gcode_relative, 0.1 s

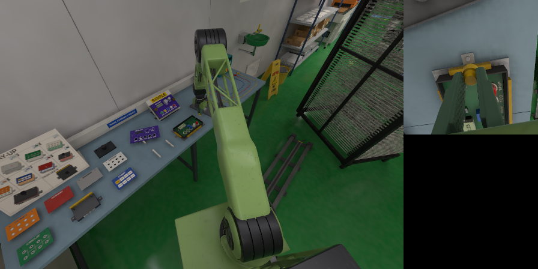R 957 -112 70, 0 -1 -100, -83 -55 0, 17. Base. Camera 15 171 934, 63 -20 -75, -30 -95 0

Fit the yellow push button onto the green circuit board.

G91 G1 X-13.8 Y17.0 Z-0.1 A0.0 B0.2 C-0.5 S11.8
